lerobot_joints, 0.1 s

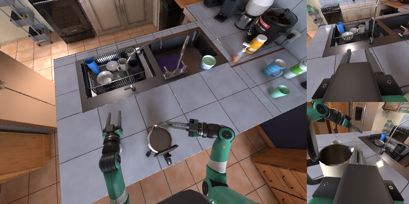R joints 35 -10 122 -104 98 107, 299 -123 224, 52 81 -26, 85 -53 5, 6. L joints -9 -2 117 0 -50 0, 465 126 200, 90 -14 -42, -16 -99 0, 44. Torso joints 477. Base. Camera 252 -21 752, 34 -13 -93, -37 -93 0
{"right_j1.pos": 35.1, "right_j2.pos": -10.3, "right_j3.pos": 121.8, "right_j4.pos": -103.5, "right_j5.pos": 97.5, "right_j6.pos": 107.4, "right_grip.pos": 7, "left_j1.pos": -9.1, "left_j2.pos": -2.0, "left_j3.pos": 117.0, "left_j4.pos": -0.3, "left_j5.pos": -49.9, "left_j6.pos": 0.1, "left_grip.pos": 55, "t1.pos": 476.7, "forward.pos": 0.0, "left.pos": 0.0, "turn_left.pos": 0.0}

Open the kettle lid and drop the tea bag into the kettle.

{"right_j1.pos": 29.3, "right_j2.pos": -6.2, "right_j3.pos": 122.9, "right_j4.pos": -102.4, "right_j5.pos": 105.7, "right_j6.pos": 110.9, "right_grip.pos": 10, "left_j1.pos": -9.1, "left_j2.pos": -2.0, "left_j3.pos": 117.0, "left_j4.pos": -0.2, "left_j5.pos": -49.9, "left_j6.pos": 0.1, "left_grip.pos": 55, "t1.pos": 476.7, "forward.pos": -0.1, "left.pos": 0.0, "turn_left.pos": 0.0}
